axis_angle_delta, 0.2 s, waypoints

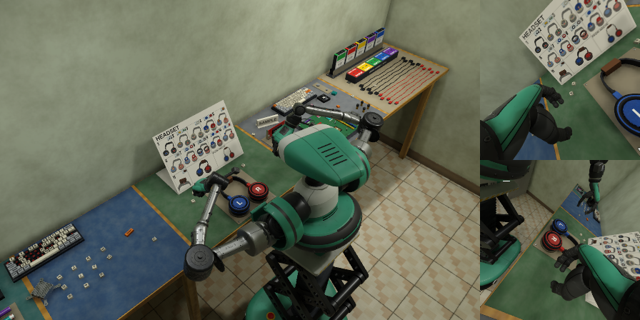R 380 -198 151, 0 -1 -100, 3 100 -1, 26, tips 15 26 124, 24 68 126, 6 67 126, -10 40 66, -21 39 60. L 409 236 150, 0 1 -100, -100 2 0, 51, tips 15 -14 125, 23 -80 126, 6 -79 126, -10 -40 66, -22 -39 60. Base. Camera -488 874 1426, 53 -49 -70, -68 -73 0

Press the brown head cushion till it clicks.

done
